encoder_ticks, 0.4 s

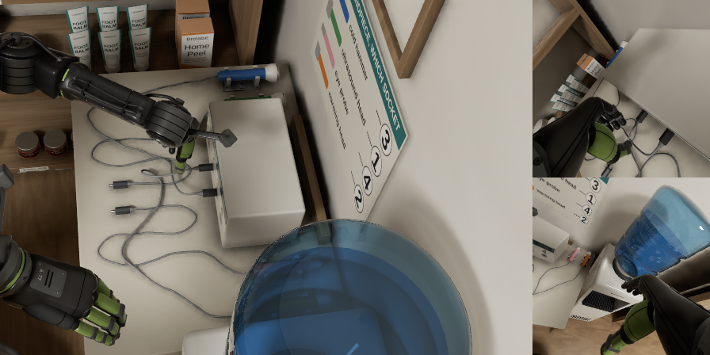R joints 109 18 -75 108 -103 103 -93, 426 3 377, 0 0 -100, 100 0 0, 96, tips 15 -12 123, 21 106 124, 4 106 125, -13 107 122, -28 104 102. L joints 56 53 -54 82 44 -101 104, 516 442 88, -1 -18 -98, -7 -98 18, 28, tips 15 -25 124, 21 -68 125, 4 -68 125, -13 -68 122, -28 -70 109. Torso joints 436. Base. Camera 598 -342 1309, 6 53 -84, 99 8 12
3294,2251,1190,3282,872,3226,989,96,15,-12,123,21,106,124,4,106,125,-13,107,122,-28,104,102,2681,2656,1428,2981,2543,902,3236,28,15,-25,124,21,-68,125,4,-68,125,-13,-68,122,-28,-70,109,436,0,0,2048

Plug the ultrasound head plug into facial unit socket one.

3293,2252,1189,3281,871,3224,987,96,15,-12,123,21,106,124,4,106,125,-13,107,122,-28,104,102,2570,2868,1430,3231,2603,1200,2854,26,15,-25,124,21,-67,125,4,-67,125,-13,-69,121,-28,-69,109,436,0,0,2048
